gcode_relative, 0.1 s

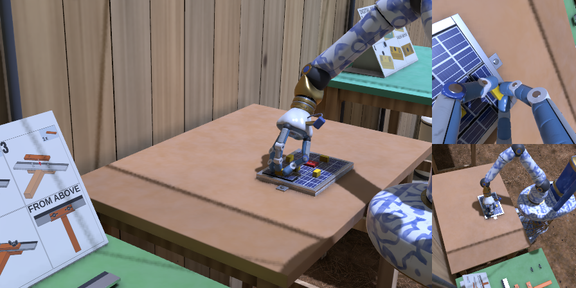R 471 43 40, -4 65 -76, 85 42 31, 10, tips 0 -18 146, 1 1 144, -17 10 146. Camera -203 1168 592, 57 -74 -36, -79 -62 2

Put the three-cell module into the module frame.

G91 G1 X0.3 Y-0.2 Z-0.8 A0.0 B0.0 C0.0 S0.0
